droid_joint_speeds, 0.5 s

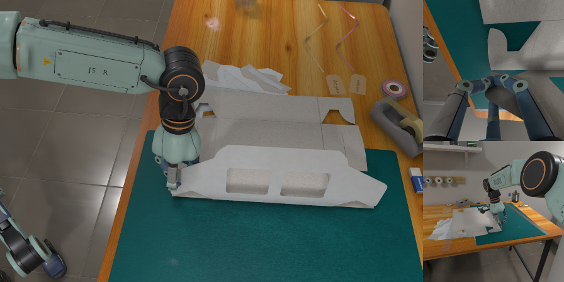R joints -54 56 46 -23 78 45, 415 489 60, 12 -22 -97, 97 25 6, 0, tips 0 -5 145, 6 3 146, -7 4 145. Torso joints 151. Camera 748 318 720, -45 36 -82, 63 78 0

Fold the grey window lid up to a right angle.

[0.07, -0.03, 0.02, 0.16, -0.04, -0.12, 0.87, 0.000, 0.000, 0.000, 0.000, 0.000, 0.000, 0.000, 0.000, 0.000, 0.000]
